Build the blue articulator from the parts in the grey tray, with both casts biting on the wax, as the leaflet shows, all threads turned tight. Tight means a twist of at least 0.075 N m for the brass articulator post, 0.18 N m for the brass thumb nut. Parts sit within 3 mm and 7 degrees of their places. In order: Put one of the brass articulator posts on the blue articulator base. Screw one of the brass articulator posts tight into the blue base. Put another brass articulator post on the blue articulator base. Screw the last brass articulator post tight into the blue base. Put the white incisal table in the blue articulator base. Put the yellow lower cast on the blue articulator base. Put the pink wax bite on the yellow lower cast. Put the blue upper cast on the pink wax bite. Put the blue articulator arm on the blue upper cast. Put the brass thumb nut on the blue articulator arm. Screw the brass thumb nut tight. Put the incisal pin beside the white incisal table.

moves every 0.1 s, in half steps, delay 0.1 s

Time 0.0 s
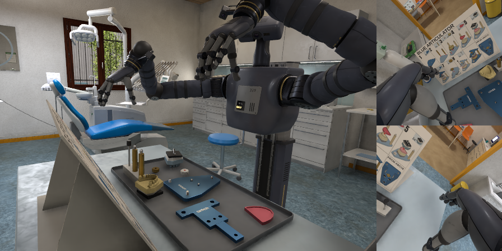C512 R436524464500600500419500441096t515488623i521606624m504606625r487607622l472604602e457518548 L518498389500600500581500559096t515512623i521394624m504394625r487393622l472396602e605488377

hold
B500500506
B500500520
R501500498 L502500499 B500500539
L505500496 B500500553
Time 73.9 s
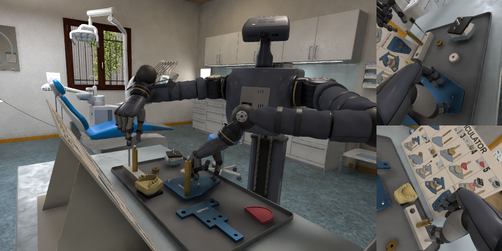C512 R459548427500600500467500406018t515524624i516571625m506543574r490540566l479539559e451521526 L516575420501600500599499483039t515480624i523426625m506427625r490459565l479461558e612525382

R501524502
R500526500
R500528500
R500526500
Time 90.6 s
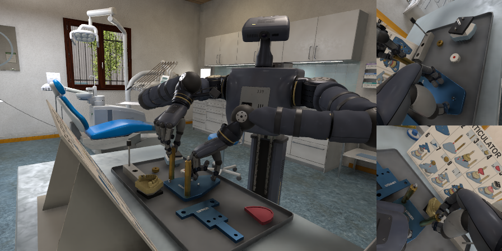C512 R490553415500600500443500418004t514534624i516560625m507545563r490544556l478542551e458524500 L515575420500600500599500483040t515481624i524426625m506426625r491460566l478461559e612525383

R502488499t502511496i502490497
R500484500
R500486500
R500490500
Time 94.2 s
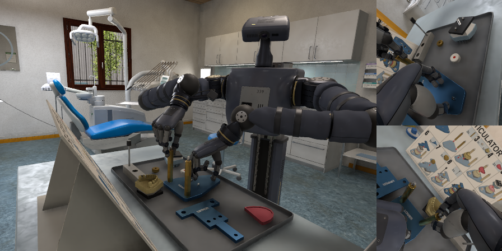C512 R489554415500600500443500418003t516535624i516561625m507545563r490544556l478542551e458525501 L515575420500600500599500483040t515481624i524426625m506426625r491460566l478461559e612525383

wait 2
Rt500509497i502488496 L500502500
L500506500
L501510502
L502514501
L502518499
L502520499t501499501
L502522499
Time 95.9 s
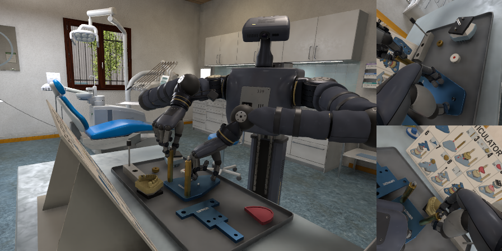C512 R489554416500600500443500418005t515535623i515565625m507545565r490543557l478542551e458525501 L515575420500600500599500483040t514481624i524426625m506426625r491460566l478461559e612525383

Rt492498500i508500500m500500502l501499502
Rt488503500i511496500m500500502r500500502l501500502 Lt502498500
Rt489506500i510494500 Li499499500
Rt495507500i504493499m500500502r500500501
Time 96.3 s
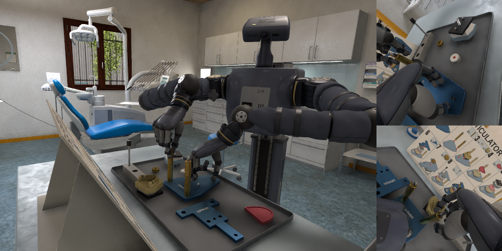C512 R489555416500600500443500418006t506533624i525564625m507545567r490542559l478541554e458525501 L515575420500600500599500483040t515481624i524426625m506426625r491460566l478461559e612525383

Rt503510499i498491498r500500501l500500501 Lt502497501i499498500
Rt509512498i494488497
Rt511508499r500500501 Li500499500
Rm500500501
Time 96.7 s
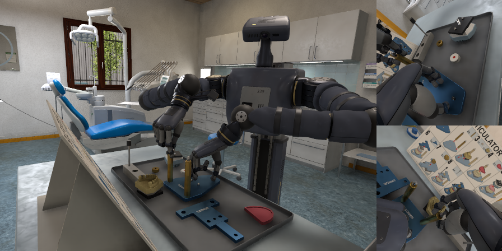C512 R489554416500600500443500418000t506541623i525559625m507545569r490542560l478541555e458525501 L515575420500600499599500483040t515480625i523425625m506426625r491460566l478461559e612525383

Rt509506499i496491497 Lt502498500
Rt510507497 Li501500500
Rt510508497i495490496
Rt510509496i495489495
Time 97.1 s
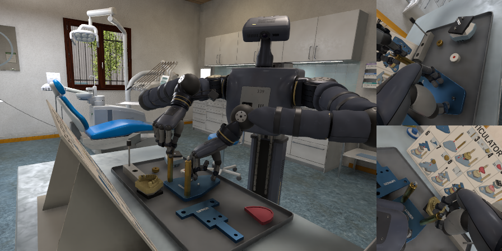C512 R489554416500600500443500418000t509538624i523561626m507545570r490542561l478541555e458525501 L515575420500600499599500483040t515481625i524425625m506426625r491460566l478461559e612525383

Rt510510496r500500501l500500501 Lt502498500i500501500
Ri497487496
Rt507512496
Rt502499500i497499500
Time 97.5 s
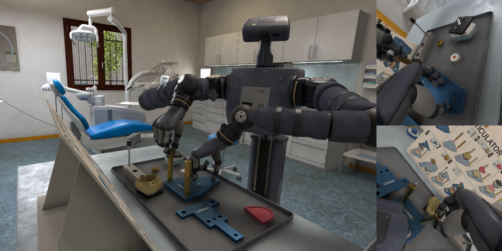C512 R489554416500600500443500418002t515537624i516563626m507545570r490542562l478541556e458525501 L515575420500600499599500483041t515481624i524425625m506426625r491460566l478461559e612525383

Rt501496500i498501500
Rt501494500i499503499
Rt499495500i501502499
Rt494498500i506501499
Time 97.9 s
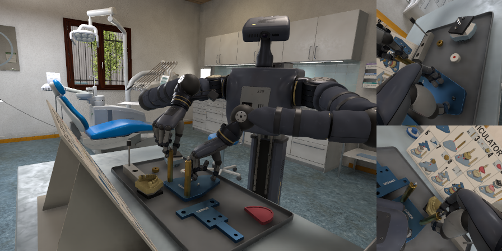C512 R489555416500600500443500418009t516532624i515566625m507545570r490542562l478541556e458525501 L515575420500600499599500483041t515481624i524425625m506426625r491460566l478461559e612525383

Rt488502500i510498500
Rt487506500i512495500 Lt502497500
Rt492507500i508493500 Li500501501
Rt500509499i501491499
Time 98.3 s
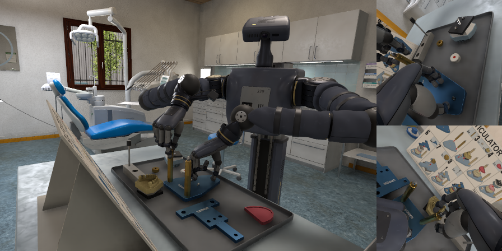C512 R489555416500600500443500418005t504534624i527563625m507545570r490542562l478541556e458525501 L515575420500600499599500483041t515481624i524425625m506426625r491460566l478461559e612525383

Rt507512498i495489497
Rt510512497i494487496 Li501501500
Rt510506499i496491497
Rt510506499i496491497
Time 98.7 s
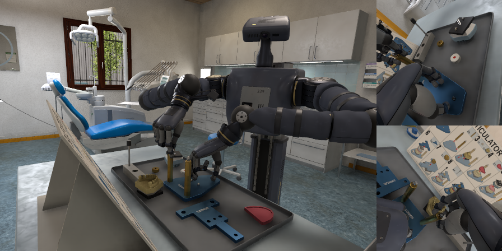C512 R489555416500600500443500418000t505541623i525558625m507545570r490542562l478541556e458525501 L515575420499600500599501483040t515481624i524426626m506426625r491460566l478461559e612525383

Rt510507498 Li500501500
Rt510508497i495491496
Ri495490496 Lt501496500
Rt510509496i495489495
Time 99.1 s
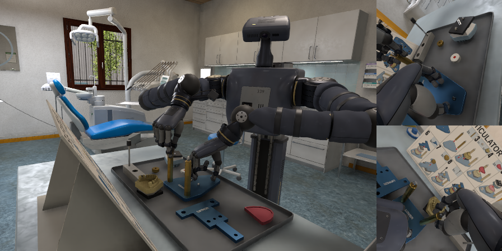C512 R489554416500600500443500418000t510538624i522561626m507545570r490542562l478541556e458525501 L515575420499600500599501483040t515481624i524426626m506426625r491460566l478461559e612525383

Rt509510496i496488496
Rt509511496
hold
Rt502498500i499500500
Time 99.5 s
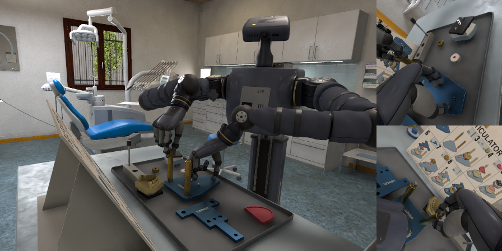C512 R489554416500600500443500418002t516537624i516563626m507545570r490542562l478541556e458525501 L515575420499600500599501483040t515481624i524426626m506426625r491460566l478461559e612525383

Rt501495500i499503500
Rt500494499i499503499 Li499501500
Rt495496500i503502499 Li499501499
Rt490500500i509499500
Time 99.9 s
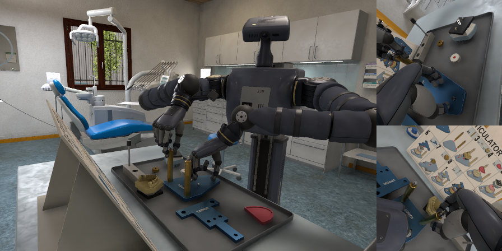C512 R489554416500600500443500418009t516531624i516567625m507545570r490542562l478541556e458525501 L515575420499600500599500483040t515481624i523426626m506426625r491460566l478461559e612525383

Rt487504500i512495500 Lt502495500
Rt489506500i510494500 Lt502496500
Rt496508500i503492499 Li501499500
Rt504511499i497490498
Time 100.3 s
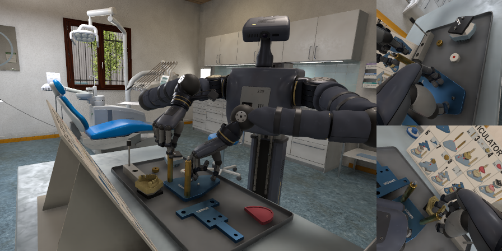C512 R489554416500600500443500418003t503535624i528562625m507545570r490542562l478541556e458525501 L515575420500600499599500483039t515480624i523427625m506426625r491460566l478461559e612525383

Rt510513498i494487497 Li501499501
Rt511507499i495490497 Lm500500501
Ri496491497 Li500499501
Rt510506498i496491496
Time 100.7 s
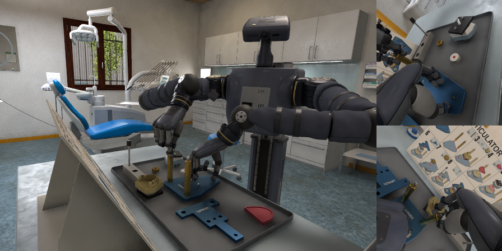C512 R489554416500600500443500418000t506540624i525559626m507545570r490542562l478541556e458525501 L515575420500600499599500483039t515481624i524427625m506426625r491460566l478461559e612525383

Rt510507497i496491496
Rt510508497i495490496 Li500497500
Rt510509496
Rt510510496i496488496
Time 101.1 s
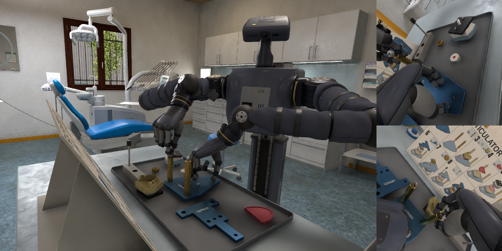C512 R489554415500600500443500418000t510538624i521562626m507545570r490542562l478541556e458525501 L515575420500600500599500483040t515481624i524426625m506426625r491460566l478461559e612525383

Ri496487496
Rt508512496
Rt503499500i498499499 Li500499501
Rt501496499i500502499
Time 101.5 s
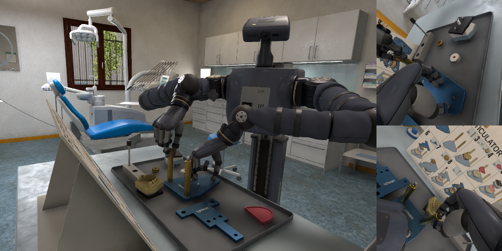C512 R489554416500600500443500418003t517536624i515563626m507545570r490542562l478541556e458525501 L515575420500600499599500483040t515481624i524425625m506426625r491460566l478461559e612525383

Rt500494499i500504499
Rt498496500i502502500 Lm500499500
Rt492498501i507500500 Li500499500
Rt488503500i511496500
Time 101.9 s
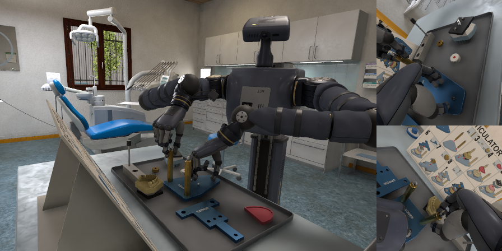C512 R489554416500600500443500418010t514531624i518567626m507545570r490542562l478541556e458525501 L515575420499600500599501483040t515481624i524426626m506425625r491460566l478461559e612525383

Rt487506500i511494500 Lt502497501
Rt493507499i506493499
Rt501509499i499491498
Rt508512498i495488497
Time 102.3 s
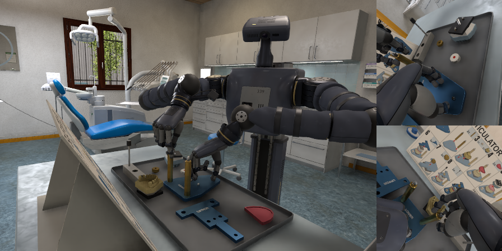C512 R489554416500600500443500418000t503538623i528559625m507545570r490542562l478541556e458525501 L515575420500600499599500483040t515480625i524425626m506425625r491460566l478461559e612525383

Rt510512498i495488496
Rt510506499i496491497 Lt502497500
Ri496492497
Rt510507498i495491497
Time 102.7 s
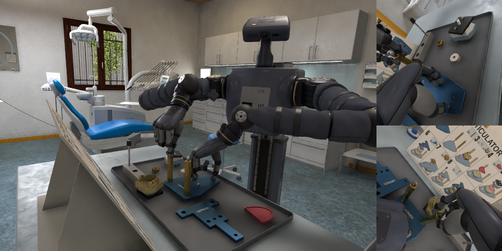C512 R489554416500600500443500418000t507540624i525559625m507545570r490542562l478541556e458525501 L515575420500600499599500483040t515480625i524425626m506425625r491460566l478461559e612525383

Ri495491496 Lt503498499
Rt510509497i495490496
Rt510510496i495489496 Li500500499
Rt510511496
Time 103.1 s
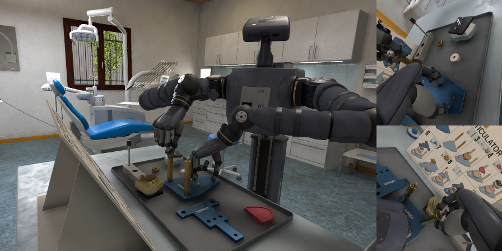C512 R489554416500600500443500418001t511538624i519562626m507545570r490542562l478541556e458525501 L515575420499600500599500483040t515481624i524425625m506426625r491460566l478461559e612525383

Rt508511495
hold
Rt501497499i498501499 Li500500501
Rt501494500i498504499 Lm500500501
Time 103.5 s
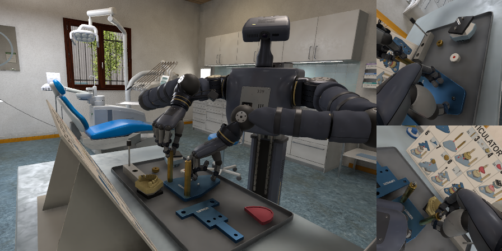C512 R489554416500600500443500418002t516536624i517563626m507545570r490542562l478541556e458525501 L515575420500600499599500483041t515481624i524425625m506426625r491460566l478461559e612525383

Rt499495500i499504499 Lt502497501
Rt495497500i504501500
Rt490501500i510498500
Rt487505500i512495500
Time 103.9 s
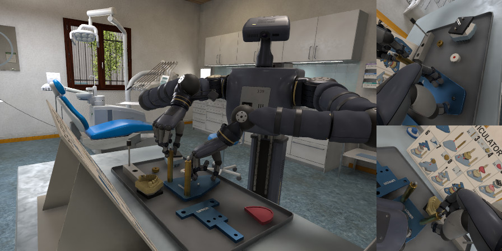C512 R489554416500600500443500418009t511532623i520566625m507545570r490542562l478541556e458525501 L515575420500600499599500483040t515481624i524426626m506426626r491460566l478461559e612525383

Rt491507500i509493500 Lt502497500
Rt498508500i502492499
Rt506511499i497489498
Rt509512498i494488497
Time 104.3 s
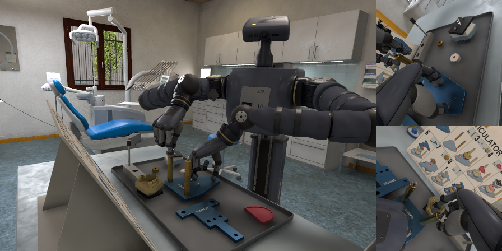C512 R489554416500600500443500418000t505540624i527558625m507545570r490542562l478541556e458525501 L515575420500600499599500483040t515481624i524426626m506426626r491460566l478461559e612525383

Rt510507499i495491497 Li500501500
hold
Rt510506498i496492497
Rt510508497i496491496
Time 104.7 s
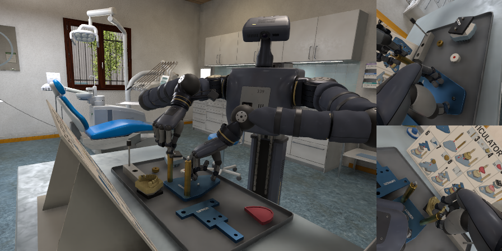C512 R489554416500600500443500418000t507540624i524559626m507545570r490542562l478541556e458525501 L515575420500600499599500483040t515481624i524426626m506426625r491460566l478461559e612525383

Rt510508497i495490496 Lm499500500
Rt510509496i495489496
hold
Rt508511496i497487496 Lm500499500
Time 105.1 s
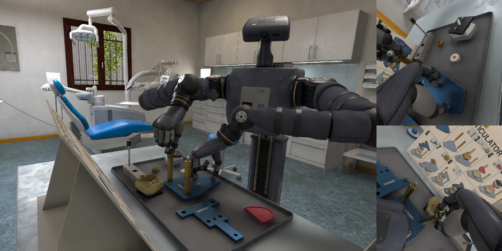C512 R489554415500600500443500418002t513537624i518562626m507545570r490542562l478541556e458525501 L515575420500600500599500483040t515481624i524426626m506426625r491460566l478461559e612525383

Rt507512496
Rt503499500i498500500
Rt501496499i499503499 Lm501499500
Rt501495499i500504499
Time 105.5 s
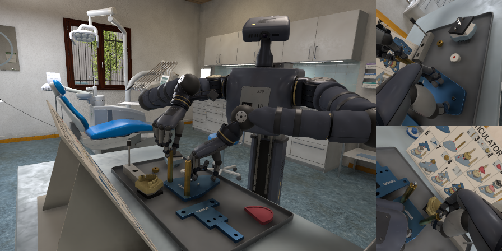C512 R489554416500600500443500418005t516535624i515565626m507545570r490542562l478541556e458525501 L515575420500600500599500483040t515481624i524426626m506425625r491460566l478461559e612525383

Rt497496500i503502499
Rt492499500i508499500 Lt502496500
Rt487503500i511496500
Rt488506500i511494500 Lm500501500
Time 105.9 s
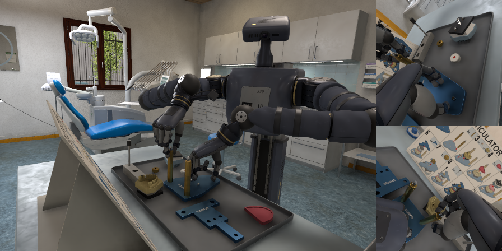C512 R489554416500600500443500418009t511532624i521566625m507545570r490542562l478541556e458525501 L515575420500600499599500483041t515481624i524426626m507425625r491460566l478461559e612525383

Rt494507500i505493500
Rt503510499i499491498
Rt509512498i494488497 Li500500499
Rt511508499
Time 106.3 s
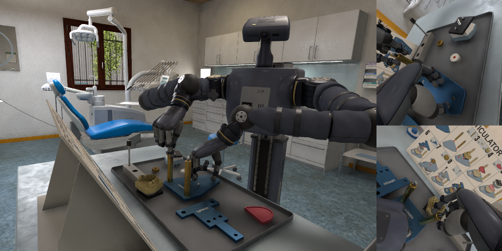C512 R489554416500600500443500418000t505541623i527558625m507545570r490542562l478541556e458525501 L515575420500600500599500483040t515481624i524426625m507426625r491460566l478461559e612525383

hold
Rt510506499i496492497
Rt510507497i496491496 Li500500501
Rt510508497i495490496
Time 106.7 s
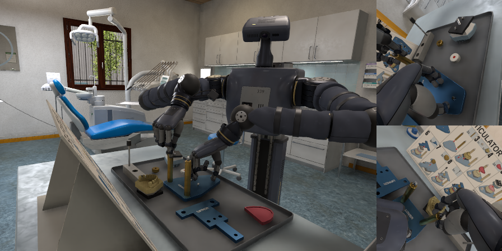C512 R489554416500600500443500418000t508539624i524560626m507545570r490542562l478541556e458525501 L515575420500600499599500483040t515481624i524426625m507426625r491460566l478461559e612525383

Rt510509496
Rt510510496i496489496
Ri496488496
Rt509512496
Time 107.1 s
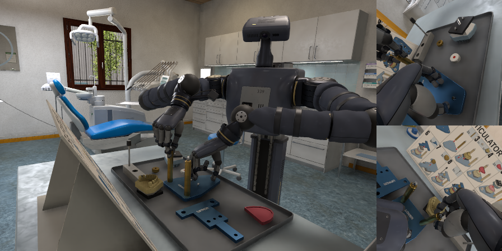C512 R489554416500600500443500418002t512537624i520562626m507545570r490542562l478541556e458525501 L515575420500600499599500483040t515481624i524426625m507426625r491460566l478461559e612525383

Rt504499500i497500500 Lm499500500
Rt502497500i499502500
Rt500495499i499504499
Rt499496500i501502499
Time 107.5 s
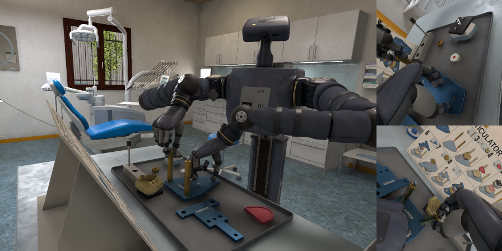C512 R489554416500600500443500418005t517535624i515565626m507545570r490542562l478541556e458525501 L515575420500600499599500483040t515481624i524426625m506426625r491460566l478461559e612525383

Rt493498500i505501499 Lm501500500
Rt488502500i510497500
Rt487505500i512494500 Lt502497500i500499500
Rt492507500i508493500
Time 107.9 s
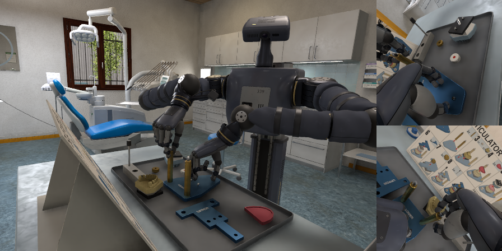C512 R489554416500600500443500418007t508533624i523565625m507545570r490542562l478541556e458525501 L515575420500600499599500483040t515481624i524426625m506426625r491460566l478461559e612525383

Rt500509500i501492499
Rt507511498i496489497
Rt510512498i494488497
Rt510506499i495491498
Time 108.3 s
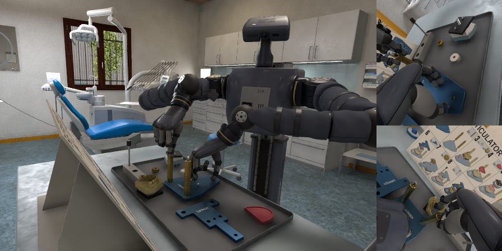C512 R489554416500600500443500418000t506541624i526558625m507545570r490542562l478541556e458525501 L515575420500600499599500483040t515480624i524426625m507426625r491460566l478461559e612525383

Ri496492497
Rt510507498i496492496
Rt510508497i496491496 Lm499500500
Rt510509496i495490496
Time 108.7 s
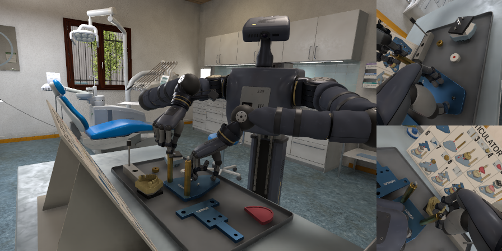C512 R489554416500600500443500418000t508539624i523560626m507545570r490542562l478541556e458525501 L515575420500600499599500483040t515480624i524426625m506426625r491460566l478461559e612525383

Rt510510496i495489496
Rt510511496 Lt501498500
Ri497487496
Ri499487496
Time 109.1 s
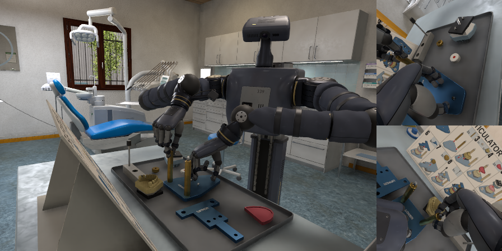C512 R489554416500600500443500418002t515537624i517563626m507545570r490542562l478541556e458525501 L515575420500600500599500483040t515481624i524426625m506426625r491460566l478461559e612525383

Rt502498499i499500499 Lm501500501
Rt501495499i500503499
Rt500494499i500504499
Rt495496500i503502500
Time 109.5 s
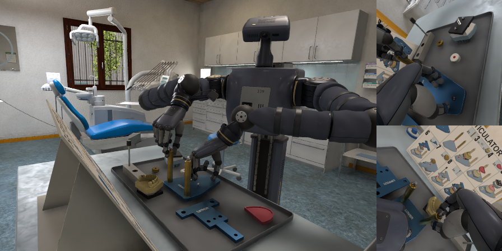C512 R489555416500600500443500418006t517534623i515565625m507545570r490542562l478541556e458525501 L515575420500600499599500483040t515481624i524426625m506426625r491460566l478461559e612525383

Rt490500500i509499500 Lt501497501m500499501
Rt487505500i512495500
Rt489506500i511494500 Li500500501
Rt496508500i503492499 Lm501498500
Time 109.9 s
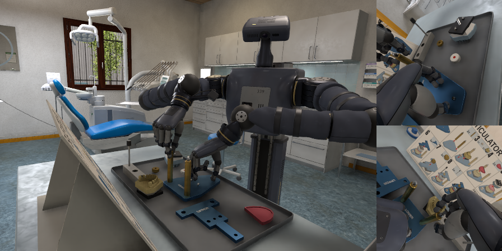C512 R489554416500600500443500418006t506534623i526564625m507545570r490542562l478541556e458525501 L515575420500600499599500483040t515481625i524425625m506426626r491460566l478461559e612525383

Rt504510499i497490498 Li500501500
Rt510513498i494487497
Rt511507499i495491498 Lm500500499
Lt501498500m499501500
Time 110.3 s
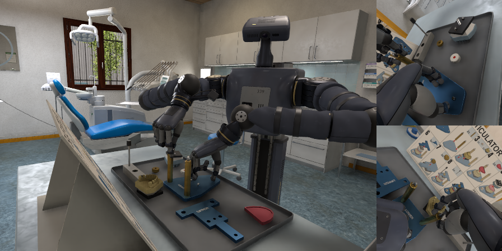C512 R489554416500600500443500418000t506541624i526558625m507545570r490542562l478541556e458525501 L515575420500600499599500483040t515480625i524426626m507425625r491460566l478461559e612525383

Ri496492496 Lt501498499
Rt510508497i496491496 Li500500499
Ri495490496
Rt510509496i495490496 Lt502497500
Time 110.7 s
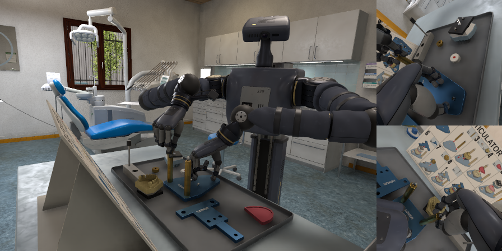C512 R489554416500600500443500418000t509538624i523561626m507545570r490542562l478541556e458525501 L515575420500600499599500483040t515481624i524426625m506426625r491460566l478461559e612525383

Rt510510496i495489496
hold
Rt508512496 Li500500501
Rt503499500i499499500
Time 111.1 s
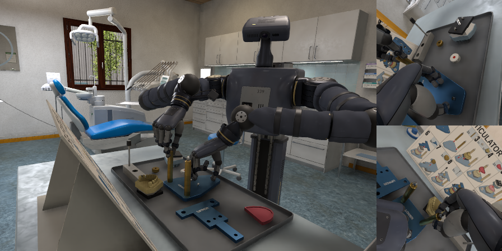C512 R489554416500600500443500418003t515536624i516563626m507545570r490542562l478541556e458525501 L515575420500600499599500483040t515481624i524426625m506425625r491460566l478461559e612525383

Rt501496500i498502500
Rt501495499i499504499
Rt498496499i501502499
Rt492498500i507500500
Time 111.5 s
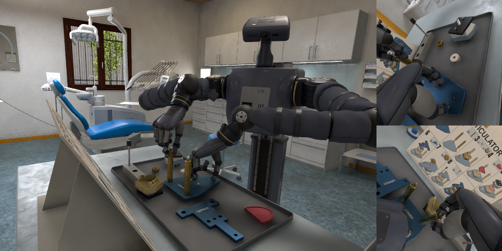C512 R489554416500600500443500418009t517532623i515567625m507545570r490542562l478541556e458525501 L515575420499600500599501483040t515481624i524426625m506426625r491460566l478461559e612525383

Rt487503500i511497500
Rt487506500i511494500 Lt502496501
Rt493507500i506493499 Lm501500500
Rt502509500i500491499 Li500499500
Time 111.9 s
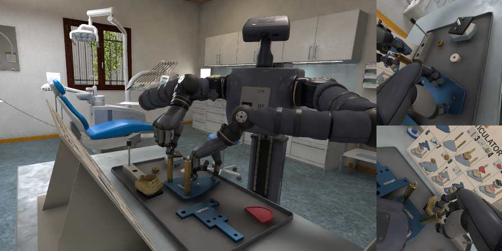C512 R489554416500600500443500418002t502536624i528561625m507545570r490542562l478541556e458525501 L515575420500600499599500483040t515480625i524426626m506425625r491460566l478461559e612525383

Rt508512498i495489497
Rt510512498i494488497 Lt502497500
Rt510506499i496491497 Lm499500500
Ri496492497
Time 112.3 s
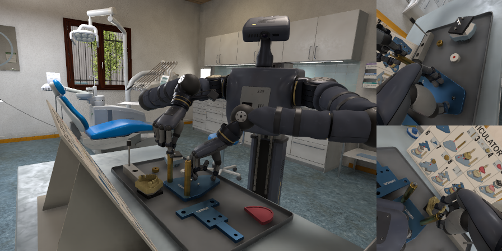C512 R489554416500600500443500418000t506541624i525558626m507545570r490542562l478541556e458525501 L515575420500600499599500483040t515480625i524425625m507426625r491460566l478461559e612525383

Rt510507498 Lt502498500
Rt510508497i495491496 Li500501500
Rt510509496i495490496
Rt510510496
